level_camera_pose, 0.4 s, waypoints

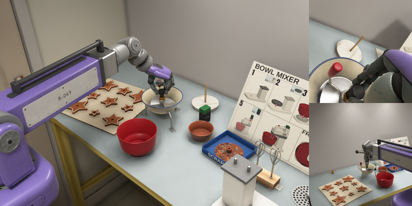R -10 693 1118, -1 100 1, 97 0 23, 18, tips 16 30 122, 24 64 123, 6 63 123, -8 28 65, -17 30 57. Base. Camera 1683, -3 56 83, 100 5 0
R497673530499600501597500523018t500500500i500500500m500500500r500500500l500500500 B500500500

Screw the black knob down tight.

R497673530499600500579501439004t502520492i498487497m499488495r500500498
